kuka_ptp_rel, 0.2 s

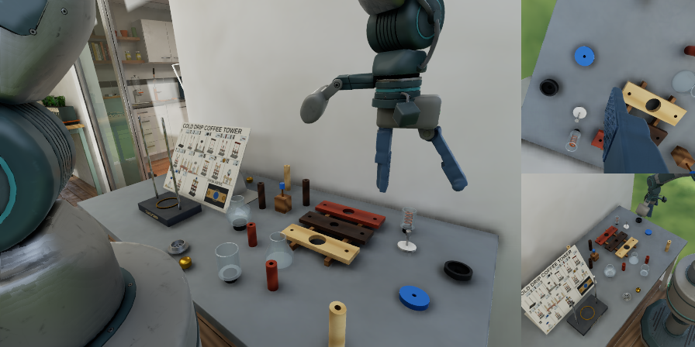R joints 33 26 110 0 45 -33, 454 -276 232, 0 0 -100, 0 100 0, 90. Torso joints 166. Base. Camera -23 -320 423, 79 51 -34, 52 -85 -7

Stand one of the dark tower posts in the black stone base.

PTP_REL {A1 0.12, A2 0.49, A3 0.13, A4 0.00, A5 -0.63, A6 -0.12}
SET_torso({t1 -18.7})
